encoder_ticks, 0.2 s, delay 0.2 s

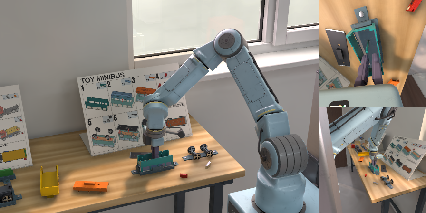R joints -87 -51 -127 114 -73 55 -20, 324 -388 53, 1 -1 -100, 0 100 -1, 10. Torso joints 504. Camera 876 1131 1016, -32 -85 -43, -94 35 0
1055,1463,606,3340,1213,2671,1826,10,504

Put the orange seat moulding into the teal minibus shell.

1055,1517,667,3296,1284,2758,1779,22,504
